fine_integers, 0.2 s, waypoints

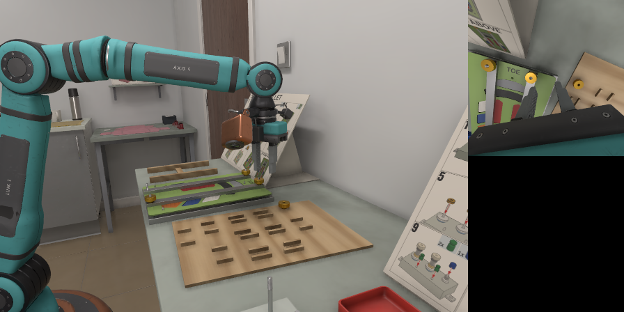R 641 -409 88, 0 1 -100, 22 -97 0, 36. Camera 112 -980 310, 58 78 -24, 79 -61 -4
64130,-40889,8821,-31166,-3513,-44,3641

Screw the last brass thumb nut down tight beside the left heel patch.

63205,-44514,8950,-29499,-10844,-30,3641
